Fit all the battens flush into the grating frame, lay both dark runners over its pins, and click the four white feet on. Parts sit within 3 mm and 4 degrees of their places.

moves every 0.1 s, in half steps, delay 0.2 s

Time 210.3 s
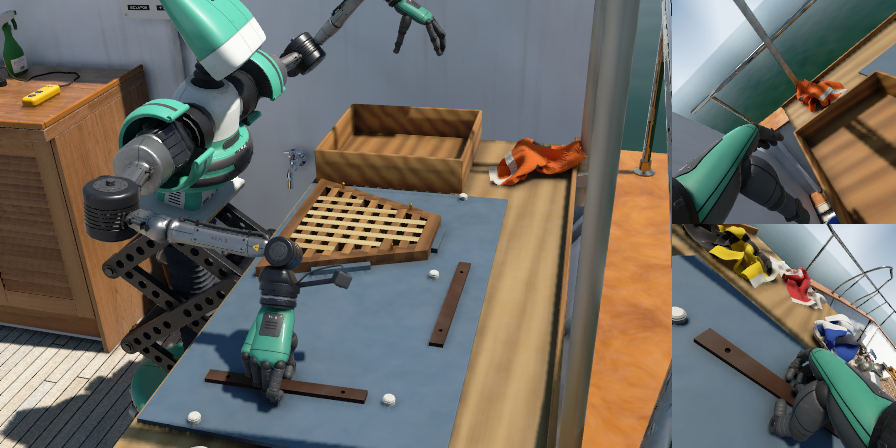C528 R471703490500600500476500403014t517526607i518568608m506543574r490540566l478539560e397645545 L549642752500600501405500532096t515512623i521394624m504394625r488393622l472396602e472651788

Rt500502500i500495500
Rt500499499i500499499
Rt500502498i500497498m500500497r500500497l501500498
hold
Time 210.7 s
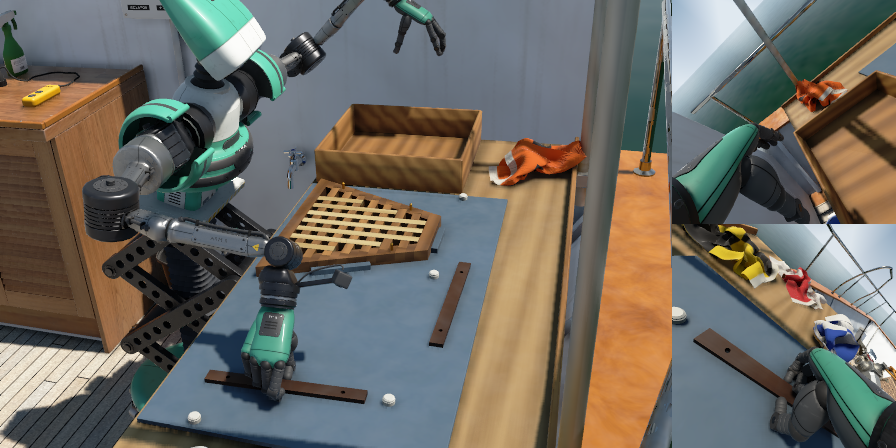C528 R471702490501600500476500403011t517527607i518563608m506543574r490540566l478539560e397645545 L549642752500600501405500532096t515512623i521394624m504394625r488393622l472396602e472651788

Rt501504499i501496499m500500497r500500497l501500497
Rt500503499m500500497r500500497
R500500500m500500497r500500497l501500498
Rm500500497r500500497l500500498
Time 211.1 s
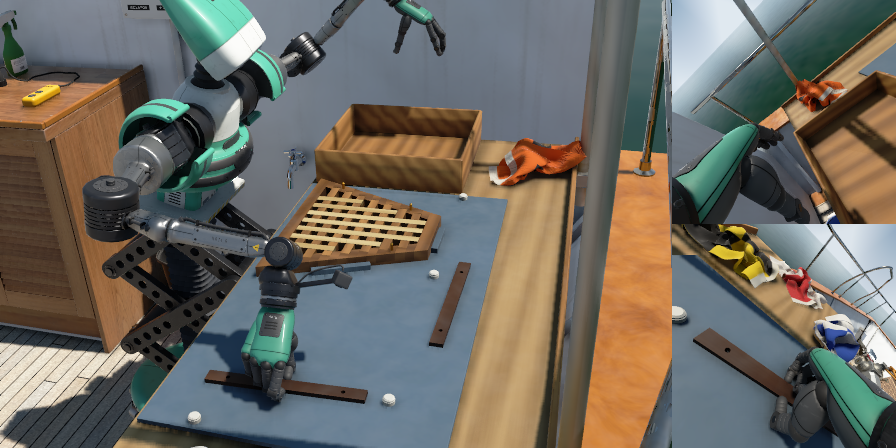C528 R471703490500600500476500403010t518528606i518564608m507543570r490540562l479539556e397645545 L549642752500600501405500532096t515512623i521394624m504394625r488393622l472396602e472651788

hold
R500500500m500500497r500501498l500501498
R500494500
R500486500
R500478500m500501499r500501498l500501499
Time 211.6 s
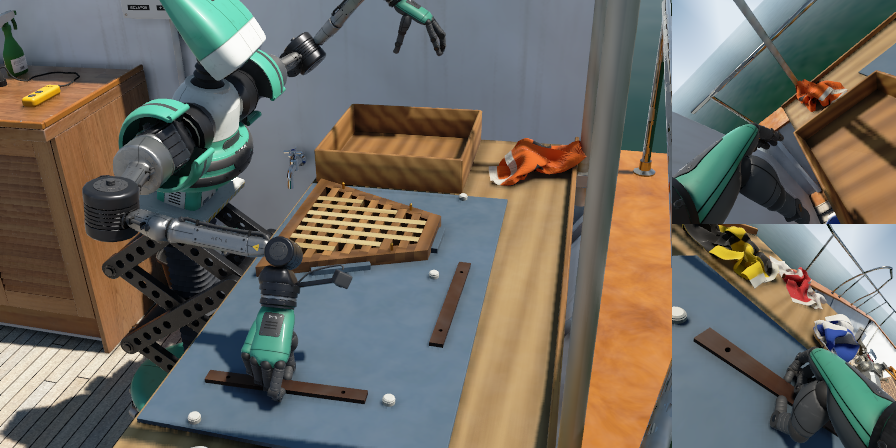C528 R471702490500600500476500403010t518529606i518564608m507544566r490541559l479540554e397645545 L549642752500600501405500532096t515512623i521394624m504394625r488393622l472396602e472651788

R500474500
R500466500
R500460502
R503454516500498500500
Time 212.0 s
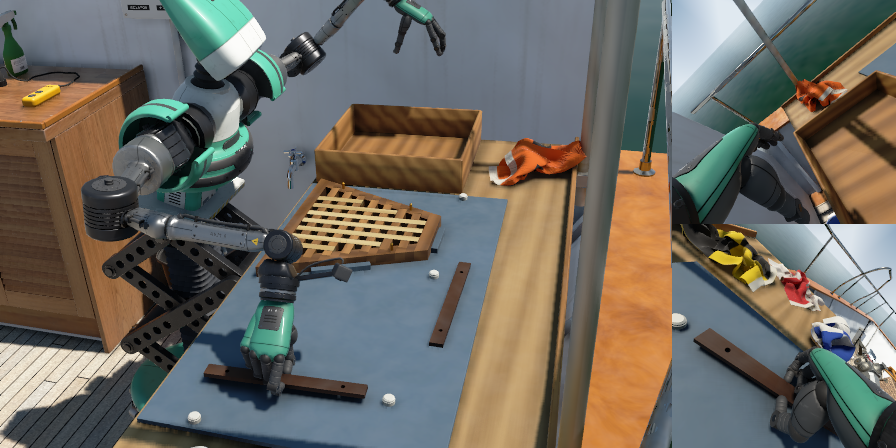C528 R471698490500600500476500403010t518529606i518564608m507544565r490542558l478541553e396645545 L549642752500600501405500532096t515512623i521394624m504394625r488393622l472396602e472651788

R509456535500496500500
R517472562500492500500
R523490587500490500500
R527498599500490502500
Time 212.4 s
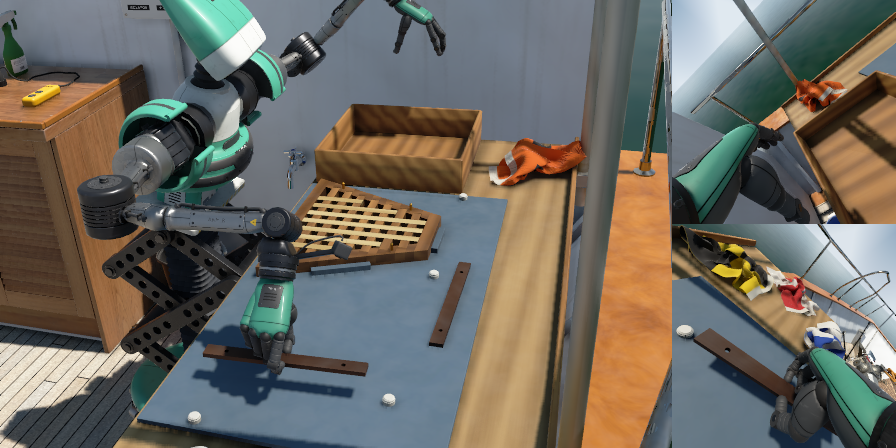C528 R473689495501600500478500402010t518529606i518564608m507544565r490542557l478541552e395644546 L549642752500600501405500532096t515512623i521394624m504394625r488393622l472396602e472651788

R528500602500490502500
R528500602500488502500
R528498602502488502500
R528500602502488502500e526484499
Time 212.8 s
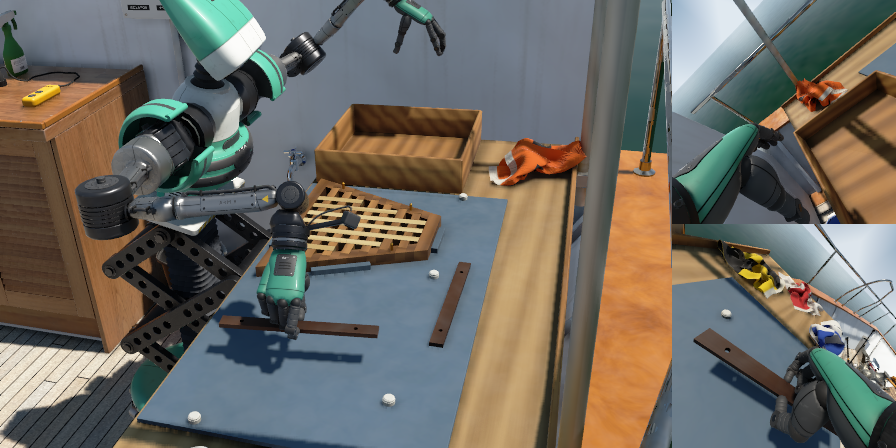C528 R478688516500600499486499401010t518529606i518564608m507544565r490542557l478541552e396644546 L550642752500600501405500532096t515512623i521394624m504394625r488393622l472396602e472651788

R530500602502488502500e533476501 Le502504500
R528500602502488502500
R527500601500490502500
R527498601500490502500
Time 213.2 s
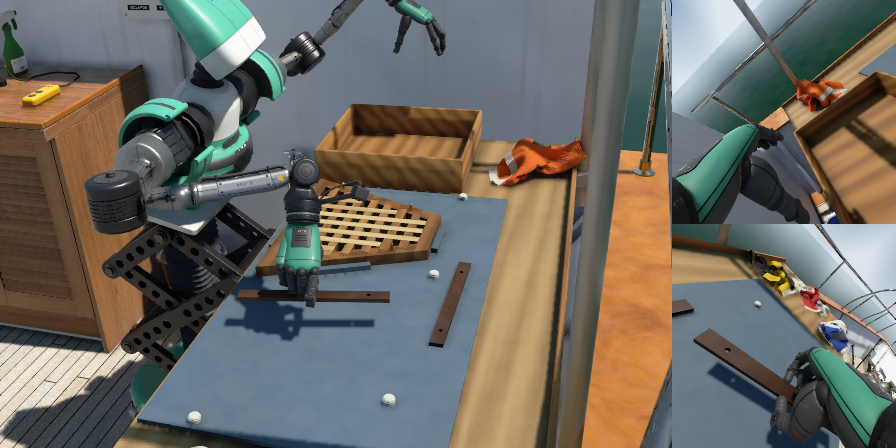C528 R484688538499600499495499400010t518529606i518564608m507544565r490542557l478541552e402640546 L549642752500600501405500532096t515512623i521394624m504394625r488393622l472396602e473651788

R528500602502488502500e559474510
R528498602502488502500e562470513
R527498599502488502500e567472519
R526498593500490502500e566476521
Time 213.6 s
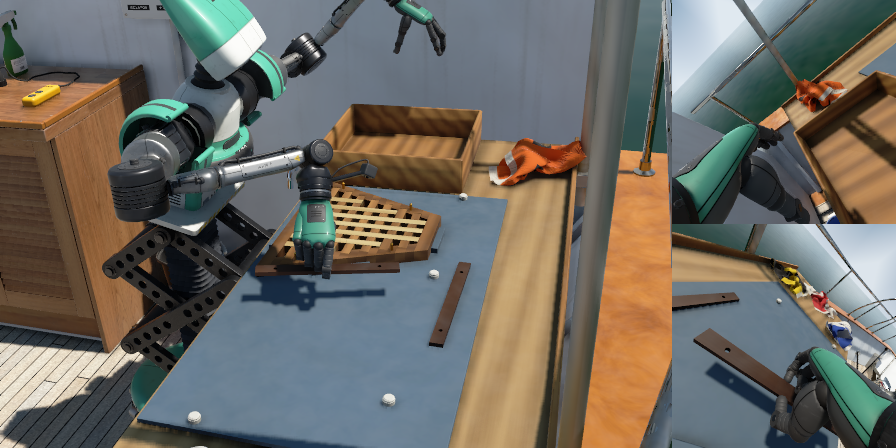C528 R489689560498600499503499400010t518529606i518564608m507544565r490542557l478541552e415635548 L549642752500600501405500532096t515512623i521394624m504394625r488393622l472396602e473651788

R524500583500492500500
R517506560502494500500
R510510537502494500500
R504508518
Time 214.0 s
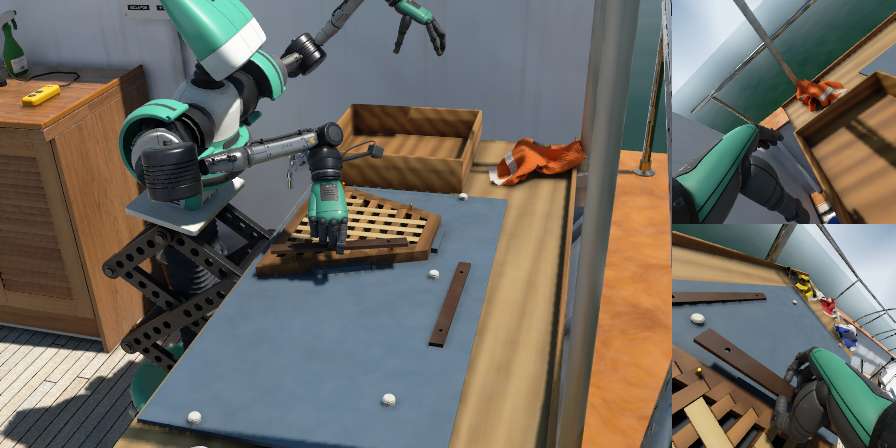C528 R495689579497600499510499401010t518529606i518564608m507544565r490542557l478541552e428631552 L550642752500600501405500532096t515512623i521394624m504394625r488393622l472396602e473651788

hold
hold
hold
R500504500500502500500
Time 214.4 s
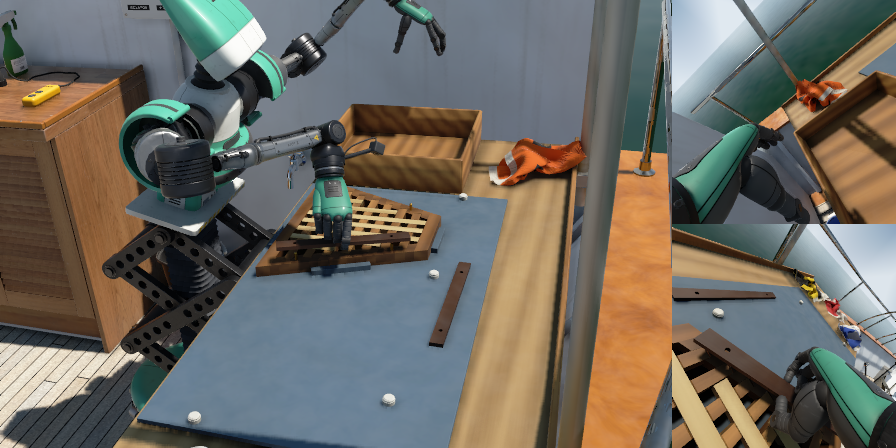C528 R495690583497600499512500401010t518529606i518564608m507544565r490542557l478541552e430631553 L549642752500600501405500532096t515512623i521394624m504394625r488393622l472396602e473651788

R500510500
R500510500498502500500
R502508500
R500504500
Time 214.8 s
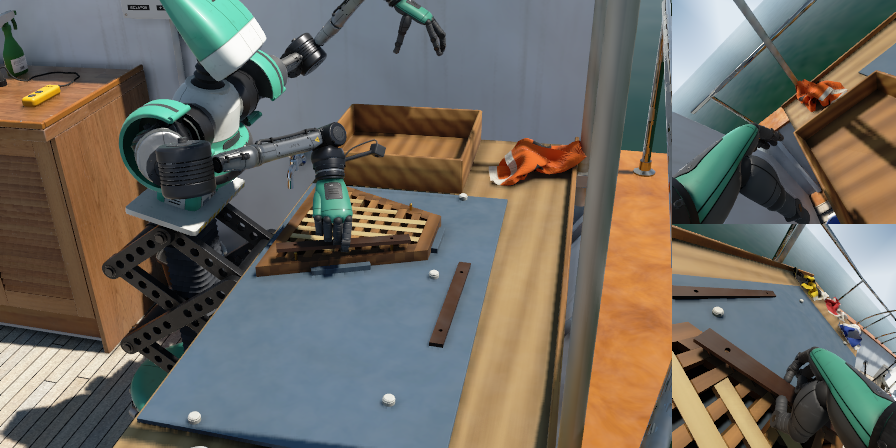C528 R496692583497600499511499401010t518529606i518564608m507544565r490542557l478541552e430632553 L550642752500600501405500532096t515512623i521394624m504394625r488393622l472396602e473651788

R498502498
R498502498
hold
R500502500
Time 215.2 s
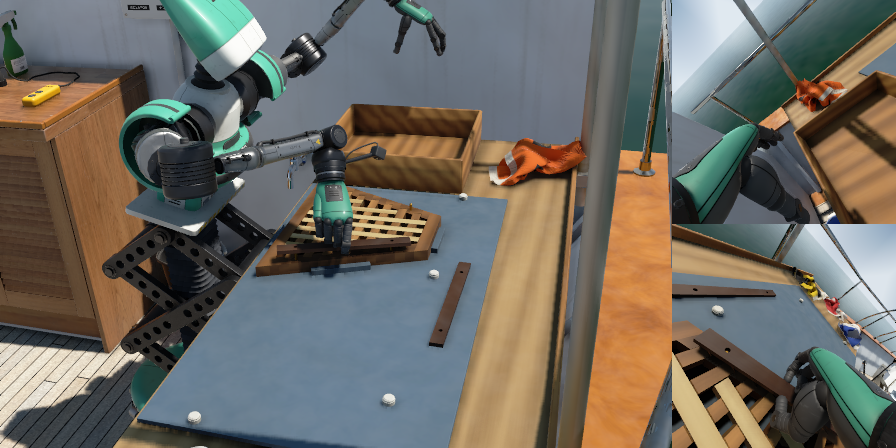C528 R495693582497600499510499401010t518529606i518564608m507544565r490542557l478541552e431632553 L549642752500600501405500532096t515512623i521394624m504394625r488393622l472396602e473651788

R502504500
R500504500
R498504500
R498506500
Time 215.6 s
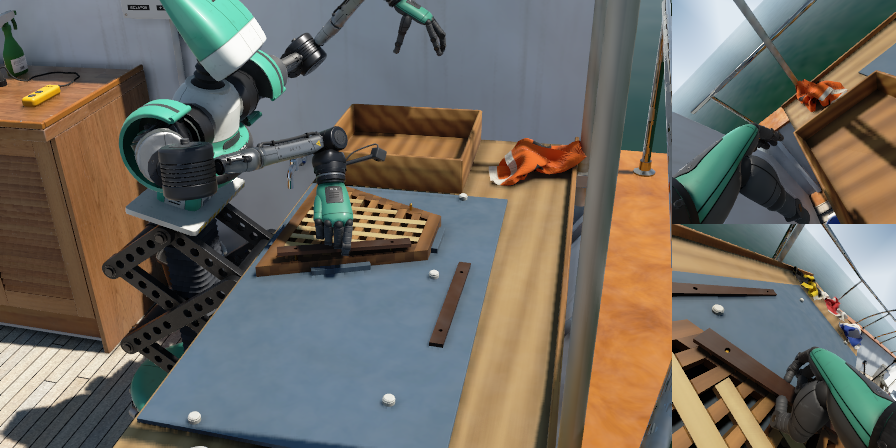C528 R496694582497600499510499401010t518529606i518564608m507544565r490542557l478541552e431633553 L550642752500600501405500532096t515512623i521394624m504394625r488393622l472396602e473651788

hold
R500502500
R500502500t500501499i500495497r500501500
R500502500
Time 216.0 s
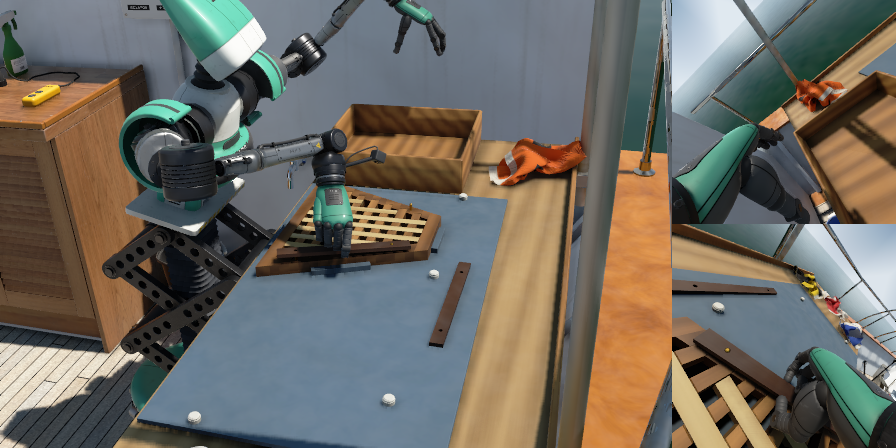C528 R496695582497600499510499401010t518529606i518564608m507544565r490542557l478541552e431633553 L550642752500600501405500532096t515512623i521394624m504394625r488393622l472396602e473651788

R500502500500500498500
hold
hold
hold
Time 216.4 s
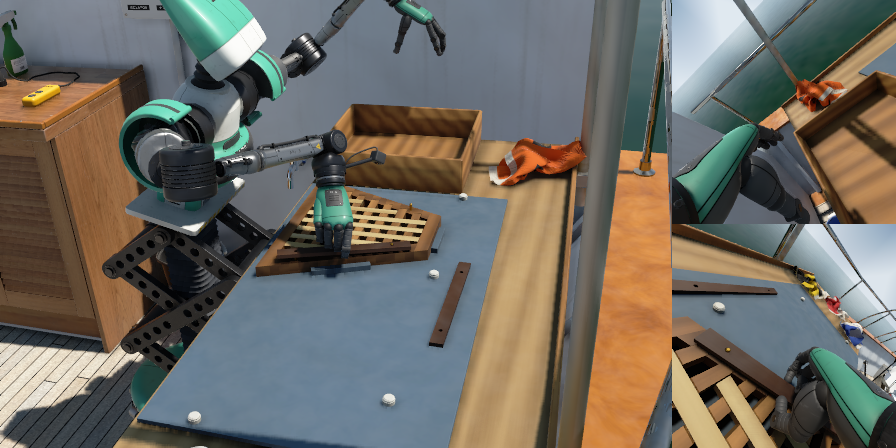C528 R496695582498600498511499401010t518529606i518564608m507544565r490542557l478541552e431633553 L550642752500600501405500532096t515512623i521394624m504394625r488393622l472396602e473651788

R498500500502500500500
R498504500504500497500
hold
R500504500502500498500
R500504500504500497500
